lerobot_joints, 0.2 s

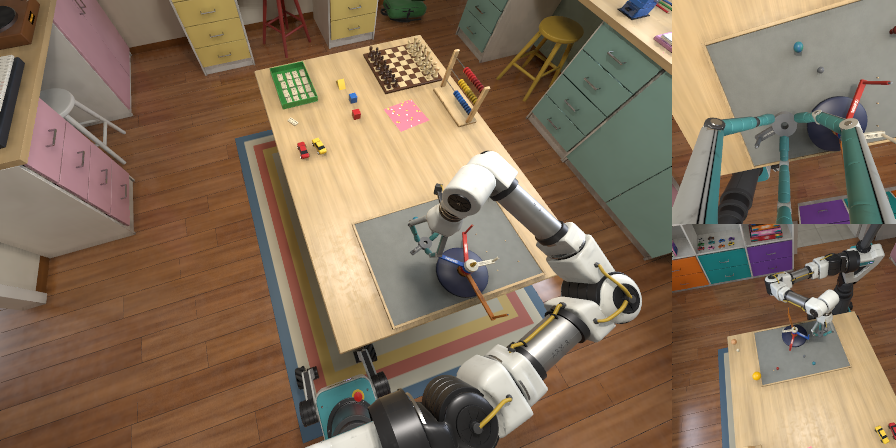R joints 115 79 -80 111 -81 107 -13, 460 -366 161, 0 0 -100, -69 -72 0, 32, tips 0 -22 198, 21 12 199, -18 11 199. Torso joints 155. Base. Camera 263 -28 926, 40 -12 -91, -31 -95 -1
{"j1.pos": 115.2, "j2.pos": 79.4, "j3.pos": -80.2, "j4.pos": 111.0, "j5.pos": -81.4, "j6.pos": 107.4, "j7.pos": -13.4, "grip.pos": 19, "thumb_x.pos": 0.0, "thumb_y.pos": -22.4, "thumb_z.pos": 198.4, "index_x.pos": 21.1, "index_y.pos": 11.7, "index_z.pos": 198.8, "middle_x.pos": -18.4, "middle_y.pos": 11.0, "middle_z.pos": 198.5, "t1.pos": 154.8, "forward.pos": 0.0, "left.pos": 0.0, "turn_left.pos": 0.0}

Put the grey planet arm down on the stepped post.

{"j1.pos": 114.8, "j2.pos": 90.3, "j3.pos": -78.4, "j4.pos": 112.6, "j5.pos": -82.0, "j6.pos": 109.1, "j7.pos": -27.0, "grip.pos": 10, "thumb_x.pos": 0.0, "thumb_y.pos": -10.4, "thumb_z.pos": 195.0, "index_x.pos": 4.5, "index_y.pos": 1.3, "index_z.pos": 192.8, "middle_x.pos": -3.2, "middle_y.pos": 2.7, "middle_z.pos": 192.9, "t1.pos": 154.8, "forward.pos": 0.0, "left.pos": 0.1, "turn_left.pos": 0.0}
